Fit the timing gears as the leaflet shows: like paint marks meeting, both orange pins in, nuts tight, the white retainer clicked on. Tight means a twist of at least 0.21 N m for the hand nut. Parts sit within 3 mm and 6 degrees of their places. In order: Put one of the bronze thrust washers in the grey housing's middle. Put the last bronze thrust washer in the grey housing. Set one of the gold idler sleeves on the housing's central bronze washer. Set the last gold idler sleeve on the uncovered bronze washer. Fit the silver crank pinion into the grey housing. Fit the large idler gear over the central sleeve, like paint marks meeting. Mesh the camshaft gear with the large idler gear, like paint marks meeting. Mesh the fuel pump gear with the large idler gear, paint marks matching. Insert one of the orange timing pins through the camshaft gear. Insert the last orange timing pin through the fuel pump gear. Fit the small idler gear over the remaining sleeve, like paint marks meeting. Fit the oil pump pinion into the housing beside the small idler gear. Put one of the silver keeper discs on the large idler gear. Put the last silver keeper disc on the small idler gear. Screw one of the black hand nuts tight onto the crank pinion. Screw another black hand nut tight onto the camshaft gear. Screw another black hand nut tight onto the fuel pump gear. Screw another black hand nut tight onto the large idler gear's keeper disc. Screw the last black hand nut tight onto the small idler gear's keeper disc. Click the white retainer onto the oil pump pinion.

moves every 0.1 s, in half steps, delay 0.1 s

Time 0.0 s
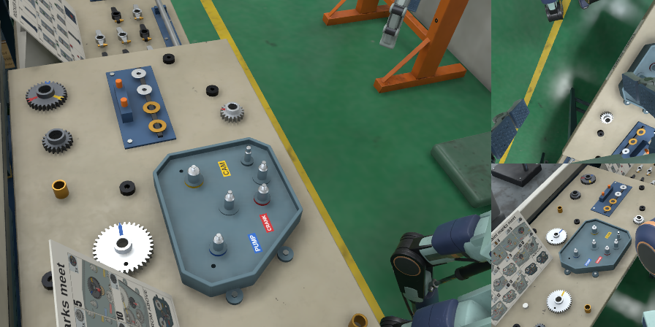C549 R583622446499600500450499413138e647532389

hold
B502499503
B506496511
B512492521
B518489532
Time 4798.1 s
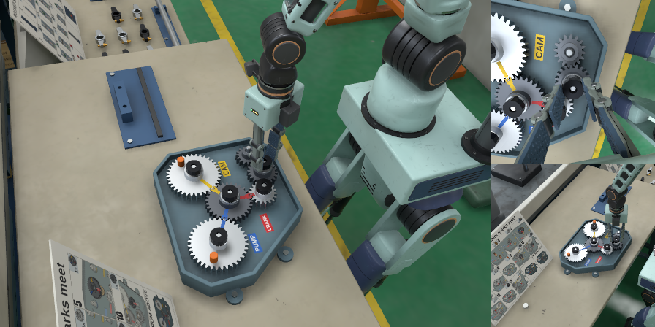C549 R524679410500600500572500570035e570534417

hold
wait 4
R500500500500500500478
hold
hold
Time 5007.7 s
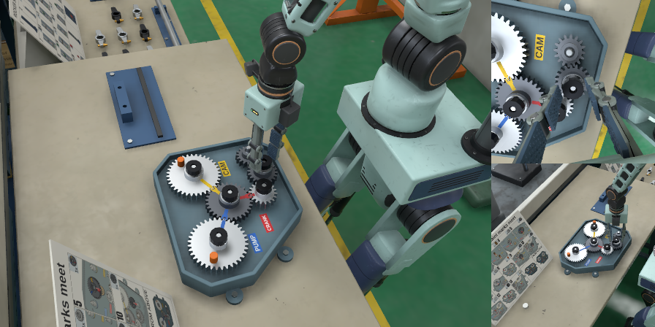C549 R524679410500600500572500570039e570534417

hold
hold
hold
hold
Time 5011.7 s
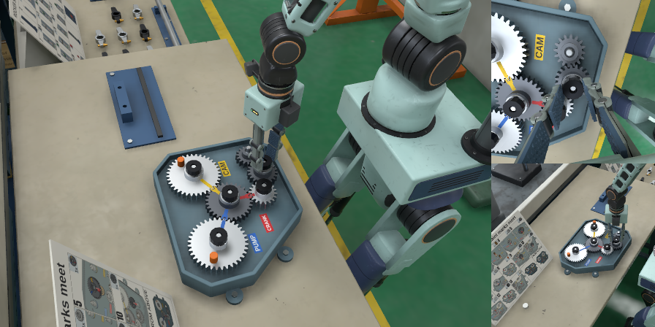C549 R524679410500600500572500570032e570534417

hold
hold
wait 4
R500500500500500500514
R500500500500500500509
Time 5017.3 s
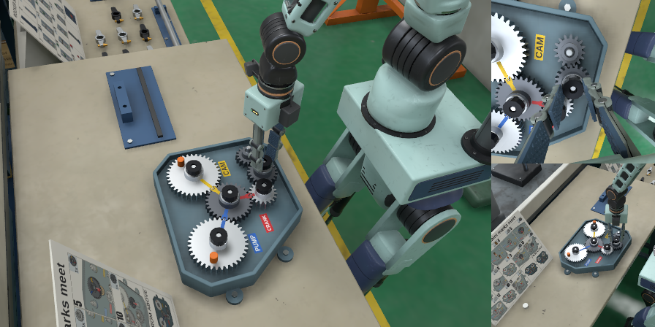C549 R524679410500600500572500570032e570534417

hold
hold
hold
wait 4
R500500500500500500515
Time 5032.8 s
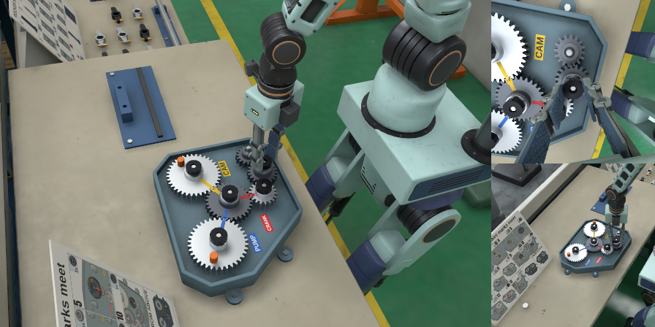C549 R524679410500600500572500570031e570534417

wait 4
R500500500500500500514
R500500500500500500509
hold
hold
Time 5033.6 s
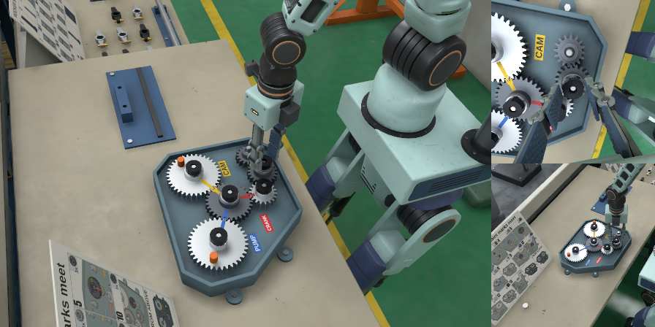C549 R524679410500600500572500570041e570534417

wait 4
R500500500500500500478
hold
hold
hold
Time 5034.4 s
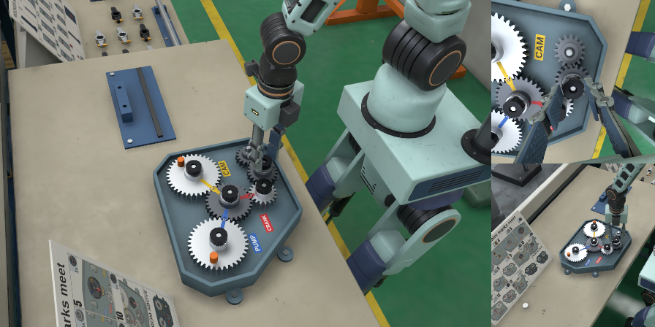C549 R524679410500600500572500570033e570534417

hold
hold
hold
hold
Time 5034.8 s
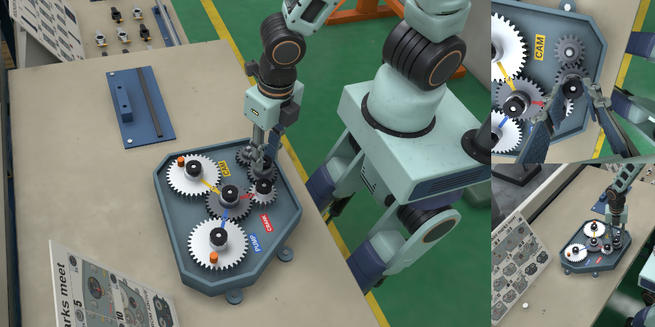C549 R524679410500600500572500570031e570534417

hold
hold
hold
R500500500500500500514
R500500500500500500509
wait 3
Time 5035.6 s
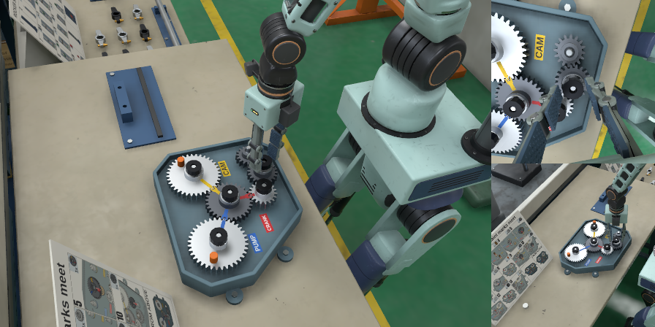C549 R524679410500600500572500570041e570534417

hold
hold
hold
R500500500500500500478
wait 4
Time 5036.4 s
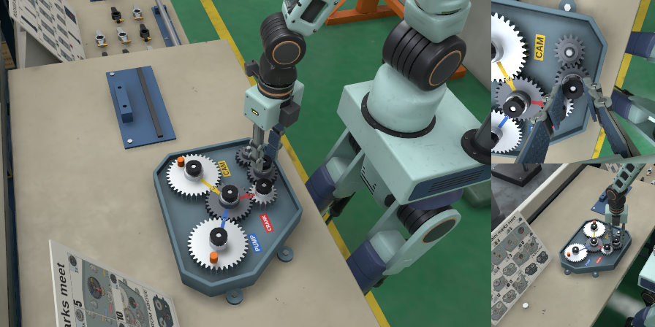C549 R524679410500600500572500570032e570534417

hold
hold
hold
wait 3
R500500500500500500514
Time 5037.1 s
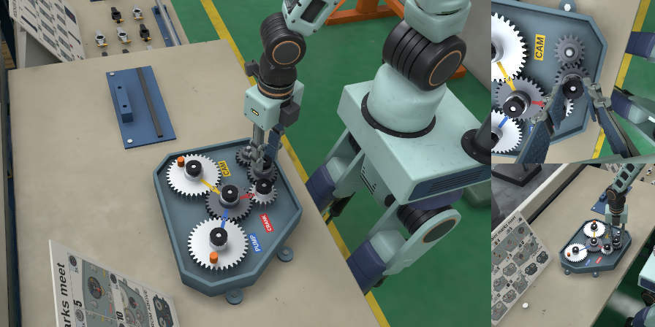C549 R524679410500600500572500570031e570534417

R500500500500500500509
hold
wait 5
R500500500500500500478
hold
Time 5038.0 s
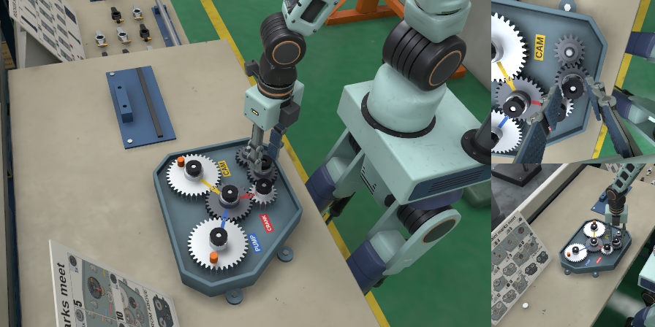C549 R524679410500600500572500570041e570534417

hold
hold
hold
hold
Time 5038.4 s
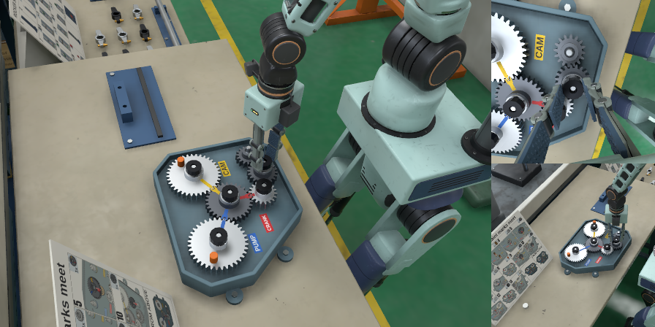C549 R524679410500600500572500570032e570534417

hold
hold
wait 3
R500500500500500500515
R500500500500500500509
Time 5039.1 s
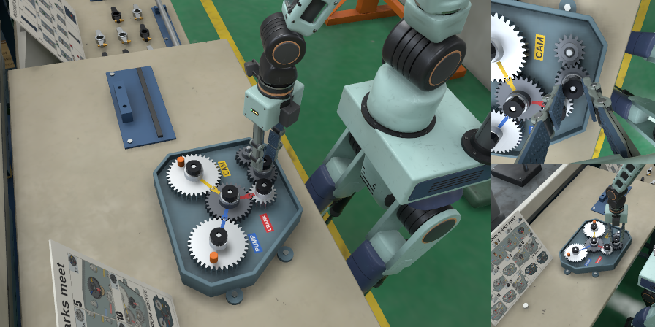C549 R524679410500600500572500570031e570534417

hold
hold
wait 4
R500500500500500500478
hold
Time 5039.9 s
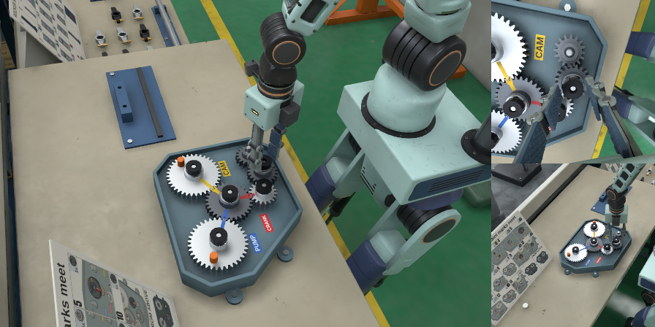C549 R524679410500600500572500570041e570534417

hold
hold
hold
hold
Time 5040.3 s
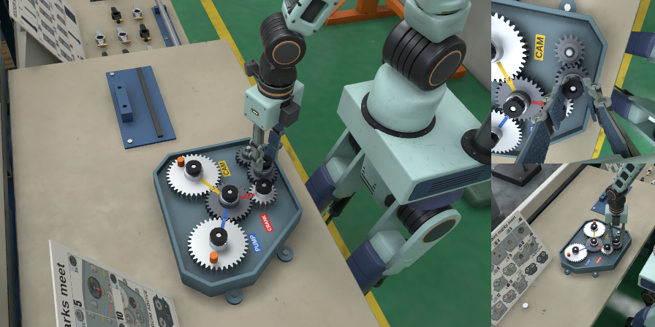C549 R524679410500600500572500570032e570534417

hold
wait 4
R500500500500500500515
R500500500500500500509
hold
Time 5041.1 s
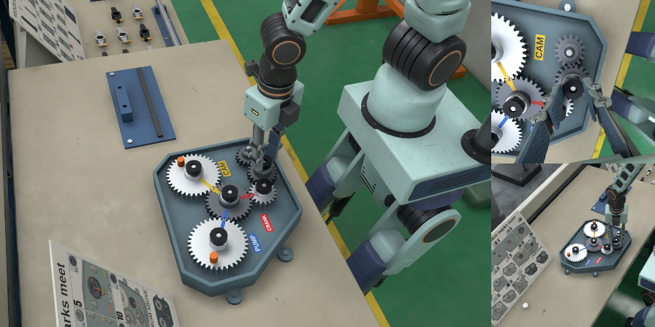C549 R524679410500600500572500570036e570534417

hold
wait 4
R500500500500500500478
hold
hold
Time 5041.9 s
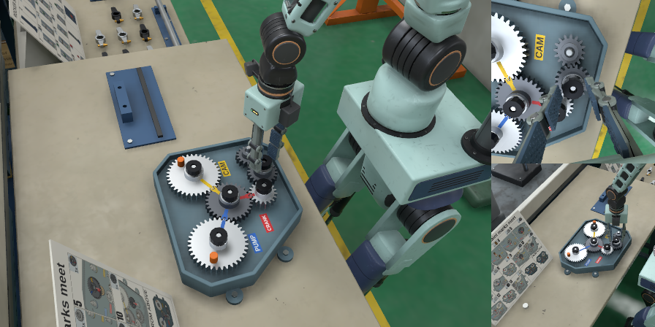C549 R524679410500600500572500570039e570534417

hold
hold
hold
hold
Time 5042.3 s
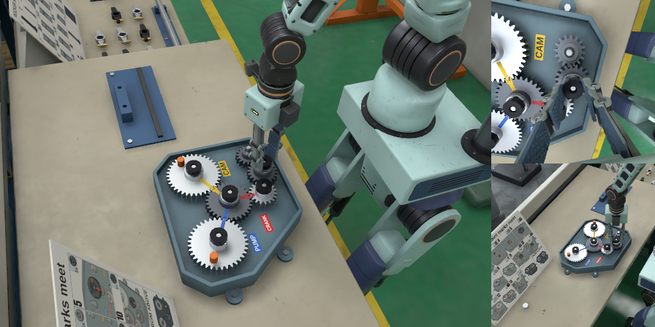C549 R524679410500600500572500570031e570534417

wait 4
R500500500500500500515
R500500500500500500509
hold
hold
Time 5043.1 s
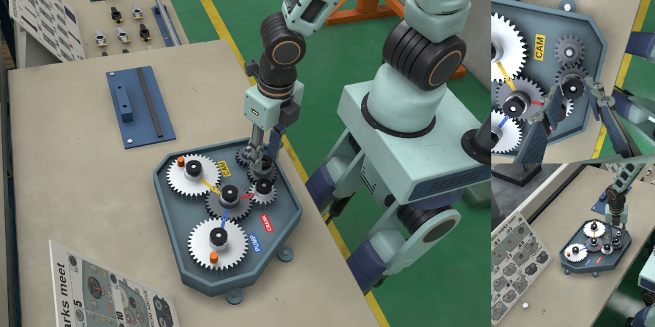C549 R524679410500600500572500570041e570534417

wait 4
R500500500500500500478
hold
hold
hold
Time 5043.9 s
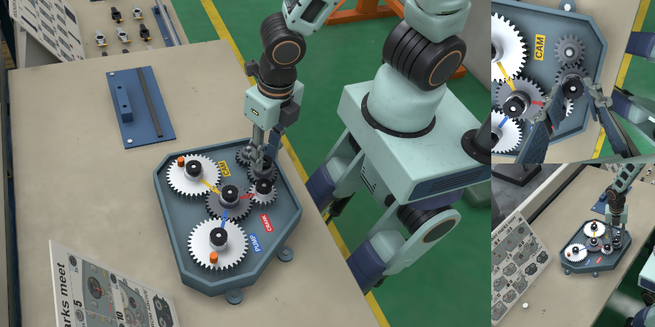C549 R524679410500600500572500570032e570534417

hold
hold
hold
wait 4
R500500500500500500515
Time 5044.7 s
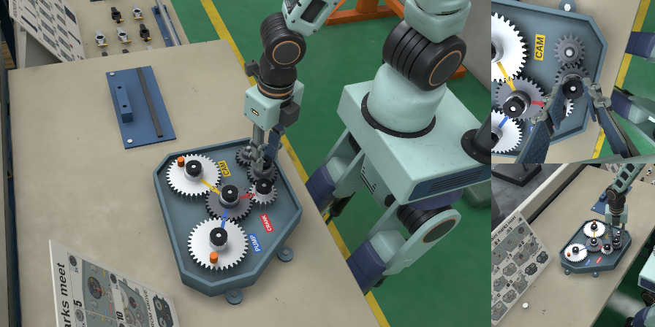C549 R524679410500600500572500570031e570534417

R500500500500500500509
hold
hold
hold
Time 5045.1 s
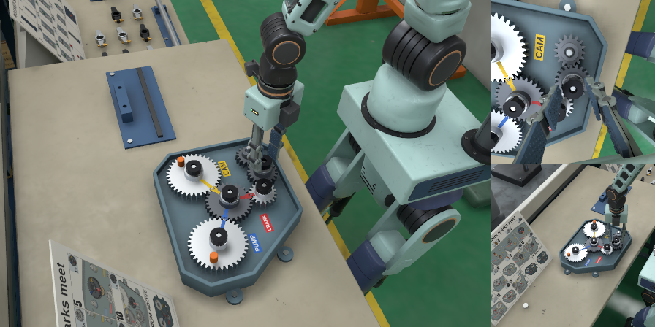C549 R524679410500600500572500570041e570534417

hold
hold
hold
R500500500500500500478
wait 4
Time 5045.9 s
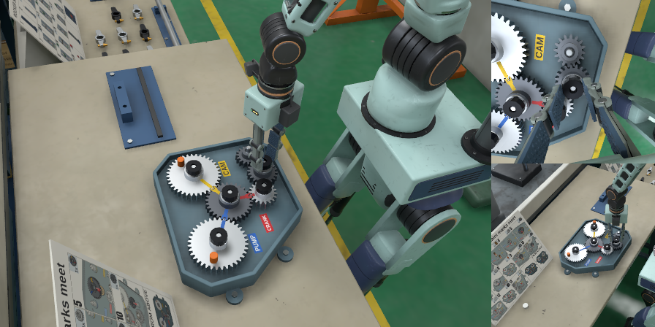C549 R524679410500600500572500570032e570534417

hold
hold
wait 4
R500500500500500500514
R500500500500500500509
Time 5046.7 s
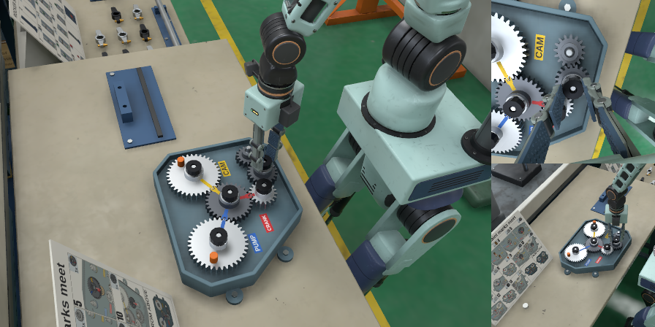C549 R524679410500600500572500570031e570534417

hold
hold
hold
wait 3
R500500500500500500478
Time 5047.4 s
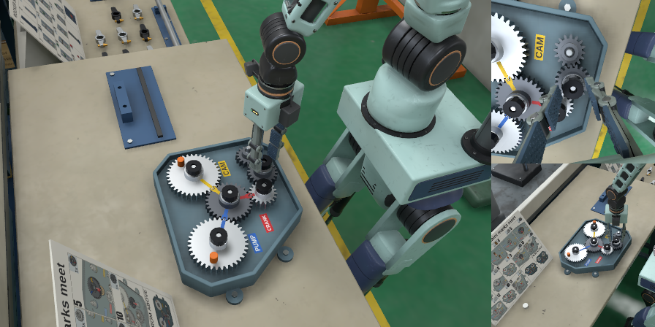C549 R524679410500600500572500570041e570534417

hold
hold
hold
hold
